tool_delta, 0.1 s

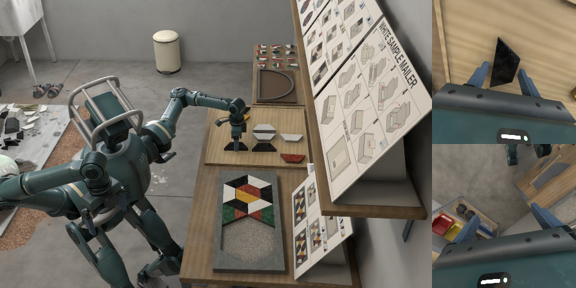R -347 970 895, 0 100 0, 61 0 79, 110. L 63 1256 1611, 0 100 1, 5 -1 100, 63. Base. Camera 2130, -2 61 79, 100 3 0

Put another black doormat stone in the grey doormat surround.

R500500500 L500500504 B500500500
